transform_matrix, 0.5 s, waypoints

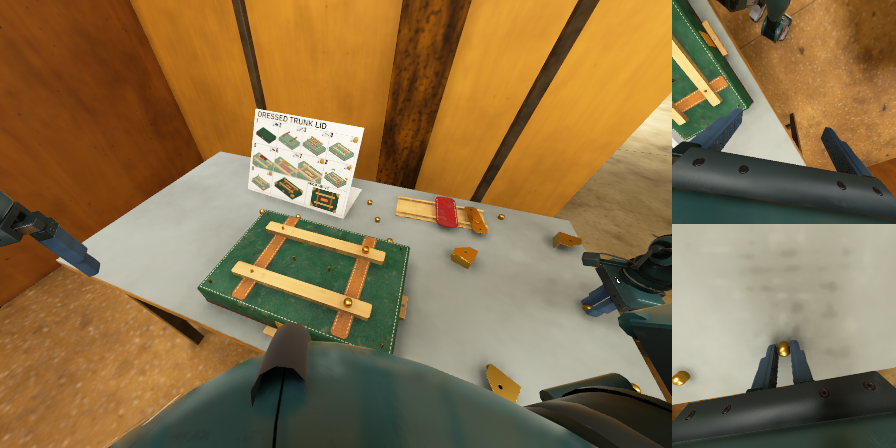R 241 -673 17, -1 0 -100, 87 -50 -1, 18. L 310 331 303, 1 0 -100, -34 94 0, 110. Base. Head -10 45. Camera 109 -14 547, 70 -12 -71, -17 -98 0
right matrix: 0.496 0.868 -0.012 0.241 0.868 -0.496 -0.004 -0.673 -0.010 -0.008 -1.000 0.017; gripper: 0.018
left matrix: -0.942 -0.337 0.006 0.310 -0.337 0.942 0.002 0.331 -0.007 0.000 -1.000 0.303; gripper: 0.110
base: 0.000 0.000 0.000
head: -0.174 0.787

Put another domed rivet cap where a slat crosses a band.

right matrix: 0.496 0.868 -0.011 0.276 0.868 -0.497 -0.004 -0.595 -0.009 -0.008 -1.000 0.059; gripper: 0.000
head: -0.173 0.785
